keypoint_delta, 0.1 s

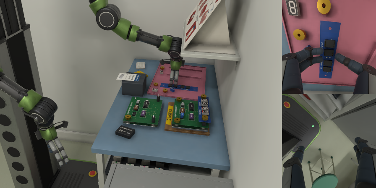R -332 781 815, 23 96 -17, 59 -28 -75, 126, tips 0 -75 146, 12 74 147, -12 74 147. L 190 675 1266, 0 100 -1, 23 1 97, 26, tips 0 22 130, 12 -21 131, -12 -21 131. Base. Camera 1503, 1 51 86, 100 -2 0

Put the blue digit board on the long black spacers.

R500500500500500500500500500i500500500m500500500 L501518499500499505498499496t500500500i500500500m500500500 B500500500
